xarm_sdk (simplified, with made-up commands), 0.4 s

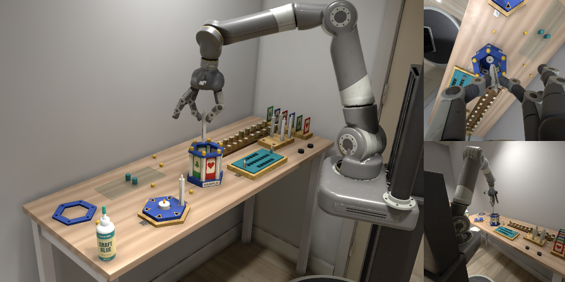R 587 -11 256, 5 0 -100, 100 3 5, 10, tips 0 -17 175, 30 94 177, 0 17 177, -30 106 172. Base. Camera 173 1352 788, 25 -88 -40, -96 -29 4
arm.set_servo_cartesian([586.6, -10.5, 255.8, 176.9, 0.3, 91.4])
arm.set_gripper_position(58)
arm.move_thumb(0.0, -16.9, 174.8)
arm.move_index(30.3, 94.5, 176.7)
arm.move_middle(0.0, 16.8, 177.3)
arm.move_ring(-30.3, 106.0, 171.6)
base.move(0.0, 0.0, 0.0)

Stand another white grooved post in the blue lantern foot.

arm.set_servo_cartesian([624.1, 85.7, 246.1, 176.7, 0.1, 95.2])
arm.set_gripper_position(0)
arm.move_thumb(0.0, 2.7, 165.6)
arm.move_index(30.3, 94.4, 176.8)
arm.move_middle(0.0, -14.2, 161.3)
arm.move_ring(-30.3, 108.1, 170.6)
base.move(0.2, 0.0, 0.0)
